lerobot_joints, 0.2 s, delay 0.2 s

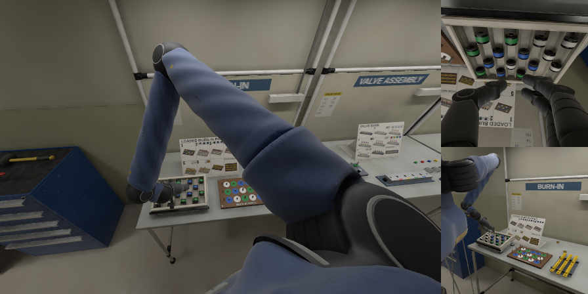R joints 106 3 -143 124 -73 -35 153, 672 -151 182, 56 -33 -76, 51 86 0, 28, tips 0 -26 177, 15 24 178, -15 24 178. Torso joints 926. Base. Camera 127 -54 892, 62 -45 -64, -59 -81 0
{"j1.pos": 106.3, "j2.pos": 2.8, "j3.pos": -143.0, "j4.pos": 123.8, "j5.pos": -73.4, "j6.pos": -34.9, "j7.pos": 152.9, "grip.pos": 18, "thumb_x.pos": 0.0, "thumb_y.pos": -26.0, "thumb_z.pos": 176.6, "index_x.pos": 15.2, "index_y.pos": 24.3, "index_z.pos": 178.0, "middle_x.pos": -15.2, "middle_y.pos": 24.3, "middle_z.pos": 178.0, "t1.pos": 925.9, "forward.pos": 0.0, "left.pos": 0.0, "turn_left.pos": 0.0}

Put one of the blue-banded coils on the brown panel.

{"j1.pos": 107.2, "j2.pos": 5.9, "j3.pos": -142.8, "j4.pos": 124.2, "j5.pos": -69.7, "j6.pos": -34.6, "j7.pos": 141.4, "grip.pos": 18, "thumb_x.pos": 0.0, "thumb_y.pos": -26.2, "thumb_z.pos": 176.2, "index_x.pos": 15.2, "index_y.pos": 24.6, "index_z.pos": 178.1, "middle_x.pos": -15.2, "middle_y.pos": 24.6, "middle_z.pos": 178.1, "t1.pos": 925.9, "forward.pos": -0.1, "left.pos": 0.3, "turn_left.pos": 0.0}
